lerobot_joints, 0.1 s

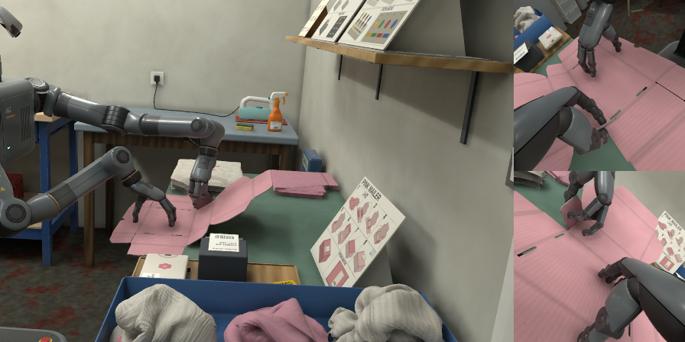R joints 26 20 -45 108 1 -86 53, 557 -30 16, 4 -1 -100, 100 3 4, 96, tips 17 -9 122, 29 106 123, 6 107 125, -18 107 121. L joints 70 23 -42 46 77 -94 -65, 673 134 61, -4 33 -94, 12 94 32, 29, tips 18 -38 121, 25 -59 123, 6 -107 124, -14 -59 119. Torso joints 588. Base. Camera 849 -1640 626, 1 97 -26, 100 1 8
{"right_j1.pos": 25.8, "right_j2.pos": 19.8, "right_j3.pos": -45.1, "right_j4.pos": 108.1, "right_j5.pos": 1.3, "right_j6.pos": -86.0, "right_j7.pos": 53.5, "right_grip.pos": 100, "right_thumb_x.pos": 17.0, "right_thumb_y.pos": -9.2, "right_thumb_z.pos": 121.7, "right_index_x.pos": 29.1, "right_index_y.pos": 106.2, "right_index_z.pos": 123.4, "right_middle_x.pos": 5.6, "right_middle_y.pos": 106.9, "right_middle_z.pos": 124.5, "right_ring_x.pos": -18.0, "right_ring_y.pos": 106.9, "right_ring_z.pos": 121.1, "left_j1.pos": 70.0, "left_j2.pos": 23.2, "left_j3.pos": -42.3, "left_j4.pos": 46.0, "left_j5.pos": 77.1, "left_j6.pos": -93.6, "left_j7.pos": -65.5, "left_grip.pos": 30, "left_thumb_x.pos": 18.4, "left_thumb_y.pos": -38.1, "left_thumb_z.pos": 120.9, "left_index_x.pos": 24.6, "left_index_y.pos": -59.1, "left_index_z.pos": 122.7, "left_middle_x.pos": 5.6, "left_middle_y.pos": -107.2, "left_middle_z.pos": 124.1, "left_ring_x.pos": -13.7, "left_ring_y.pos": -58.7, "left_ring_z.pos": 118.9, "t1.pos": 587.7, "forward.pos": 0.0, "left.pos": 0.0, "turn_left.pos": 0.0}

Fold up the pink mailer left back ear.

{"right_j1.pos": 25.7, "right_j2.pos": 19.7, "right_j3.pos": -45.0, "right_j4.pos": 107.3, "right_j5.pos": 1.8, "right_j6.pos": -86.2, "right_j7.pos": 53.5, "right_grip.pos": 100, "right_thumb_x.pos": 16.8, "right_thumb_y.pos": -7.7, "right_thumb_z.pos": 122.3, "right_index_x.pos": 29.1, "right_index_y.pos": 105.9, "right_index_z.pos": 123.5, "right_middle_x.pos": 5.6, "right_middle_y.pos": 102.2, "right_middle_z.pos": 125.5, "right_ring_x.pos": -18.0, "right_ring_y.pos": 106.8, "right_ring_z.pos": 121.1, "left_j1.pos": 70.5, "left_j2.pos": 22.8, "left_j3.pos": -42.5, "left_j4.pos": 44.5, "left_j5.pos": 76.9, "left_j6.pos": -93.4, "left_j7.pos": -66.0, "left_grip.pos": 13, "left_thumb_x.pos": 16.6, "left_thumb_y.pos": -43.7, "left_thumb_z.pos": 119.7, "left_index_x.pos": 23.9, "left_index_y.pos": -55.8, "left_index_z.pos": 121.7, "left_middle_x.pos": 5.6, "left_middle_y.pos": -107.2, "left_middle_z.pos": 124.1, "left_ring_x.pos": -12.9, "left_ring_y.pos": -50.3, "left_ring_z.pos": 114.7, "t1.pos": 587.4, "forward.pos": 0.0, "left.pos": 0.0, "turn_left.pos": 0.0}
